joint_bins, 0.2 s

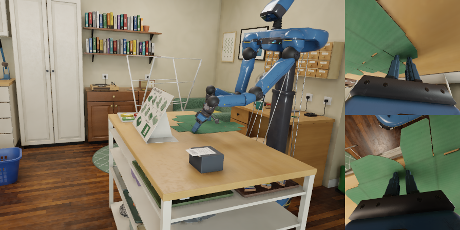R joints -11 7 102 0 -109 19, 466 -139 845, 0 0 -100, 14 99 0, 20. L joints 0 38 50 23 -69 -54, 720 129 850, 32 -37 -87, 76 65 1, 20. Torso joints 689. Base. Camera 1486 1577 1309, -38 -90 -22, -93 38 5

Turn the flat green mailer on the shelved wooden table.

129 128 128 128 129 119 54 129 118 146 122 121 139 55 128 128 128 128
